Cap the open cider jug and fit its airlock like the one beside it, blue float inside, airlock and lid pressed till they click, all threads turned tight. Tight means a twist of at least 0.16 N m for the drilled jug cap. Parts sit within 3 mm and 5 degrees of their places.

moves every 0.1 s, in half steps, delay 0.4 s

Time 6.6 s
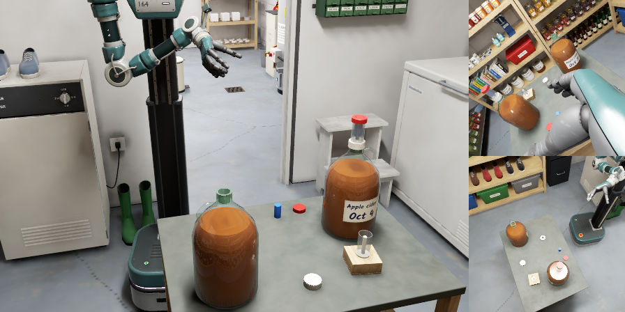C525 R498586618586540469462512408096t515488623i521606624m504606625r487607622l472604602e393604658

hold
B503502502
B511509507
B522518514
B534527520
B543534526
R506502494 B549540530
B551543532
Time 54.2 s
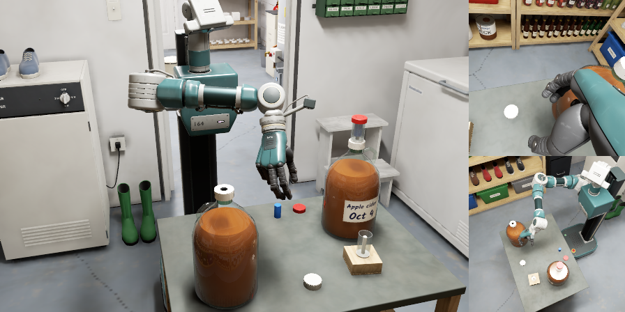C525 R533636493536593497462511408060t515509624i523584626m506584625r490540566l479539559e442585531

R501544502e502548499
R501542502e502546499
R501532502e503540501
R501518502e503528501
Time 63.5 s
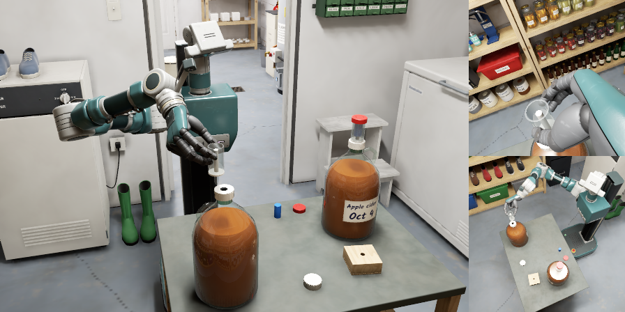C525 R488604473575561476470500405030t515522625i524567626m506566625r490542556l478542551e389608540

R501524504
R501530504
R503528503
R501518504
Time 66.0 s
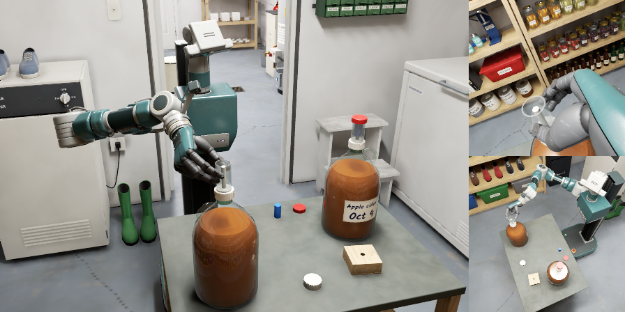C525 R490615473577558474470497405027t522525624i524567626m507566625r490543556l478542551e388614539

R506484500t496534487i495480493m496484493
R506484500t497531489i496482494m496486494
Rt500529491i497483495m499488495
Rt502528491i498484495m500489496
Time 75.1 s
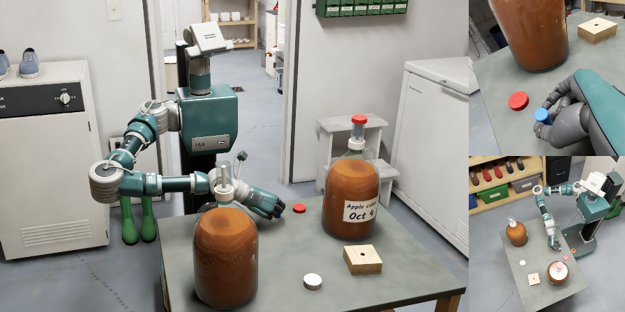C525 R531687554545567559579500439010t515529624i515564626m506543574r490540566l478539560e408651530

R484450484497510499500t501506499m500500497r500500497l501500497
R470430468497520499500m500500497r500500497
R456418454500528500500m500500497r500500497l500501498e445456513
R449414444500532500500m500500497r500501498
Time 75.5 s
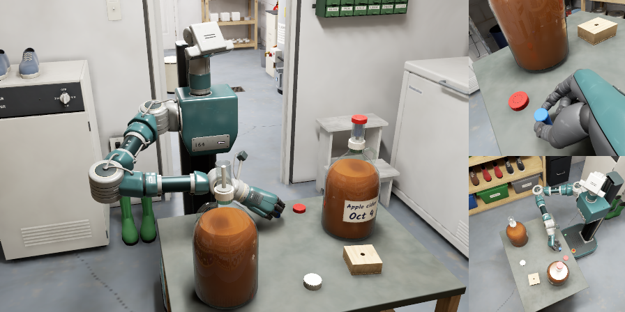C525 R531687554545567559579501439008t515530624i515562625m506544573r490540565l479539558e408650530

R447416440500532500500
R447418438500532500500
R447418438500534500500m500500499r500501499l500501499
R444420437500534500500
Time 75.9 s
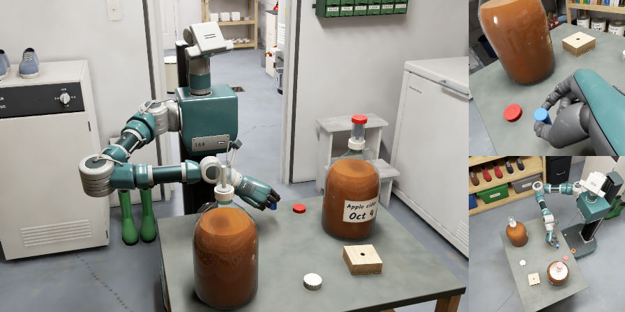C525 R526674548552567553571500430008t515530624i516562625m506544569r490540561l479539555e400644532

R445422439500534500500
R444422437500532500500e459458527
R446422436500532500500e464458525
R446422434500532500500
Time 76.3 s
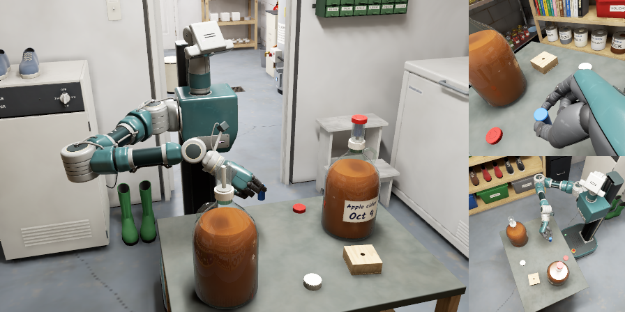C525 R515658535563567540554499416008t515530624i516562625m506544567r490541560l479540554e389636536

R447422434501534502500
R447422434501534502500
R447420434500534500500
R450422435498534501500
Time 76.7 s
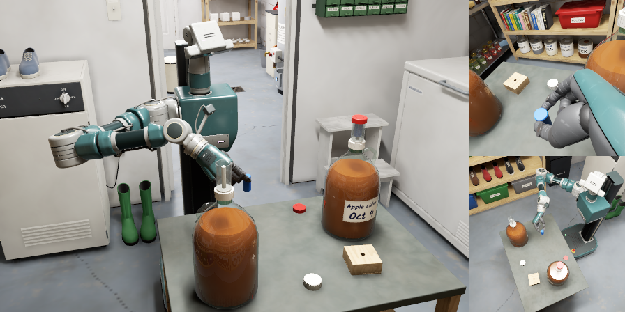C525 R504642521571567524533500406008t515530624i516562625m506544567r490542559l478541554e381628541

R452422434498534501500
R454422433500532500500
R456420433500532500500e511464501
R457420432500532500500e518458498
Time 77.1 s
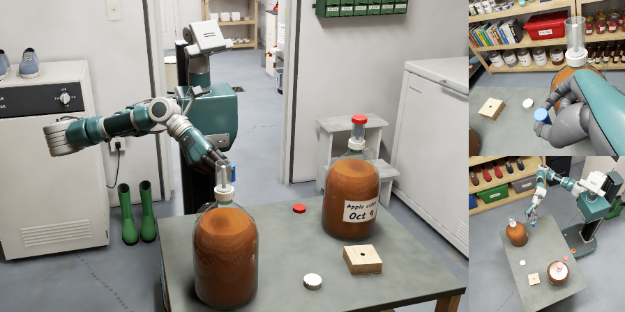C525 R493627507574567508510500401008t515530624i516562625m506544567r490542559l478541554e377621544

R468424437498530501500
R479432444498526501500
R493444456500518500500
R505460471
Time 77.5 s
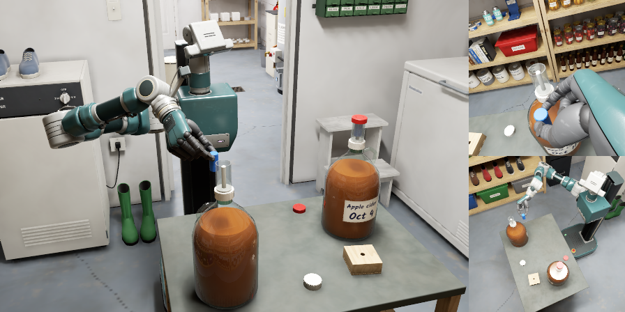C525 R484611492574567491488500401008t515530624i516562625m506544567r490542559l478541554e379615545

R509476484
R507490495498500501500
R503496501
hold
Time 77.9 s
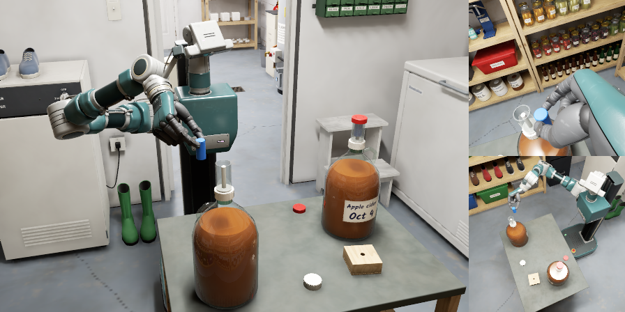C525 R478597480571567478471500404008t515530624i516562625m506544567r490542559l478541554e384607543

hold
R516500499
R533502491
R550504485
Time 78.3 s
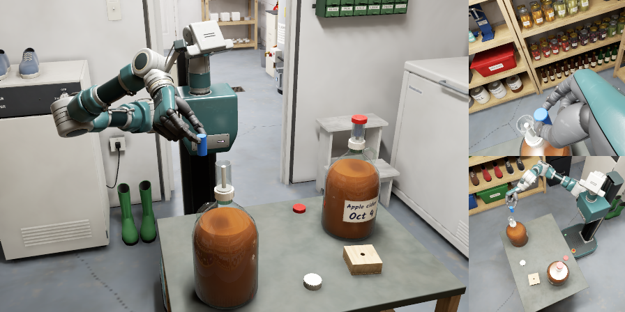C525 R479595477571567478470500405008t515530624i516562625m506544567r490542559l478541554e387605542

R554504484
R543504489
R528508495
R513510500
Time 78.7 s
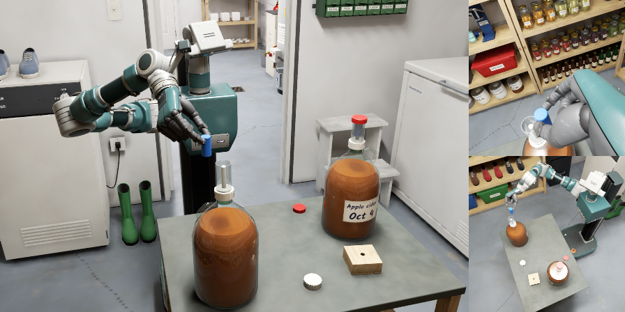C525 R483595476571567478470500405008t515530624i516562625m506544567r490542559l478541554e389605541

R504512501
R501520502
R501528502
R503534503
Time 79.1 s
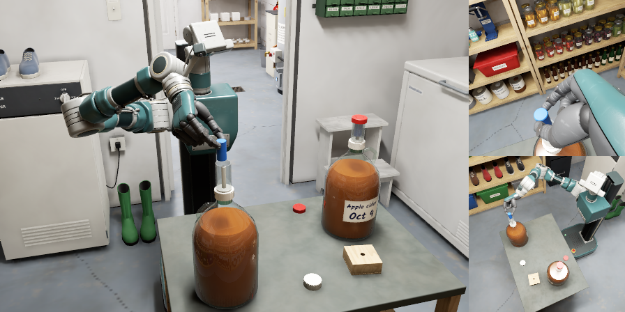C525 R491596473571567478470500405008t515530624i516562625m506544567r490542559l479541554e396604538

R503532503
R501522504
hold
hold
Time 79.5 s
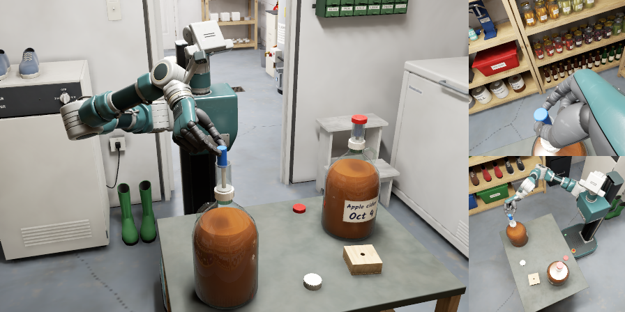C525 R491601473571567478470500405008t515530624i516562625m506544567r490542559l478541554e395606537

R503498501
hold
Rt500503500i500497500
R501498504502502499500t500499500i500499500
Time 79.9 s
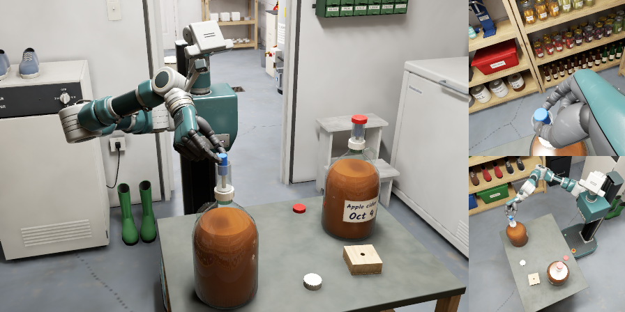C525 R491605473571567478470500405008t515530624i516562625m506544567r490542559l478541554e394608537

Ri500501500
R501498504500500500500t500498500i500502500
Rt500498500i500503500
Rt500497500i500503500
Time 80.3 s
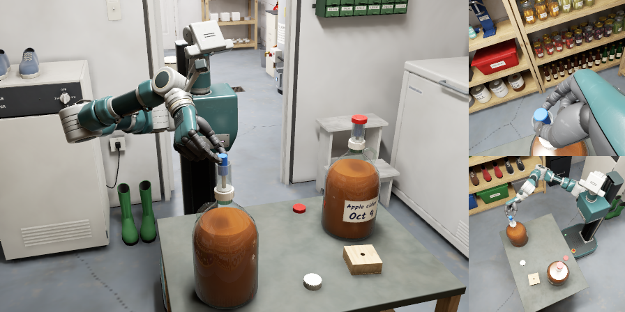C525 R491605473571567478470500405009t515530624i515563626m506544567r490542559l478541554e394608537

Rt500492500i500508500m500500502r500500502l500500502
Rt500491500i500509500r500500503
R495496504i499508500m500500502r499500503
R482492508m500500505l500500502
